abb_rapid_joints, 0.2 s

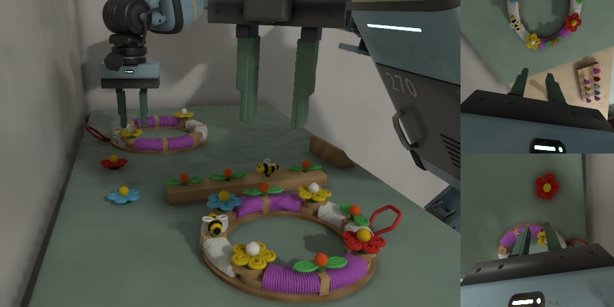R joints 135 28 -113 77 -75 76 -44, 615 -195 78, 0 0 -100, 100 -3 0, 29. L joints 139 63 -86 116 105 -103 116, 444 305 219, 1 0 -100, -87 50 -1, 36. Torso joints 323. Base. Camera 533 656 305, -13 -93 -33, -99 14 2
T_ROB_R: MoveAbsJ [135.5,28.0,-113.4,76.6,-74.7,76.2,-43.9], vmax, fine, tool0;
T_ROB_R: g_MoveTo 29.1;
T_ROB_L: MoveAbsJ [139.4,62.5,-86.2,115.9,105.3,-102.9,115.7], vmax, fine, tool0;
T_ROB_L: g_MoveTo 36.3;
Set_torso [323.1];
Set_base [0.0,0.0,0.0];

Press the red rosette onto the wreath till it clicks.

T_ROB_R: MoveAbsJ [133.1,19.9,-112.1,67.2,-73.5,76.8,-50.4], vmax, fine, tool0;
T_ROB_L: MoveAbsJ [139.3,62.5,-86.2,115.8,105.3,-102.8,115.7], vmax, fine, tool0;
